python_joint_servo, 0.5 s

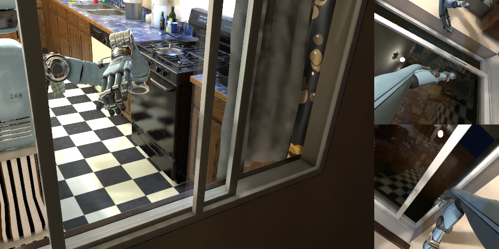R joints 105 68 -54 133 80 -99 88, 425 -79 1276, 0 0 -100, 100 0 0, 108, tips 16 23 126, 25 155 127, 7 155 127, -11 156 122, -28 156 103. L joints 15 73 31 130 84 -71 -8, 448 271 1250, 41 16 -90, -72 65 -22, 37, tips 80 -88 105, 25 -141 127, 6 -141 128, -11 -142 122, -31 -159 100. Torso joints 453. Camera 1360 -99 1680, -75 50 -44, 53 85 6
right.servo_j([1.836, 1.182, -0.944, 2.329, 1.395, -1.727, 1.529])
right.gripper.move(0.108)
right.move_thumb(0.016, 0.023, 0.126)
right.move_index(0.025, 0.155, 0.127)
right.move_middle(0.007, 0.155, 0.127)
right.move_ring(-0.011, 0.156, 0.122)
right.move_little(-0.028, 0.156, 0.103)
left.servo_j([0.254, 1.278, 0.533, 2.266, 1.475, -1.241, -0.141])
left.gripper.move(0.037)
left.move_thumb(0.080, -0.088, 0.105)
left.move_index(0.025, -0.141, 0.127)
left.move_middle(0.006, -0.141, 0.128)
left.move_ring(-0.011, -0.142, 0.122)
left.move_little(-0.031, -0.159, 0.100)
torso.move(0.453)

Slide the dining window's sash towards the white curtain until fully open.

left.servo_j([0.223, 1.094, 0.355, 2.350, 1.359, -1.017, -0.510])
left.gripper.move(0.035)
left.move_thumb(0.089, -0.091, 0.095)
left.move_ring(-0.011, -0.141, 0.122)
left.move_little(-0.032, -0.164, 0.095)
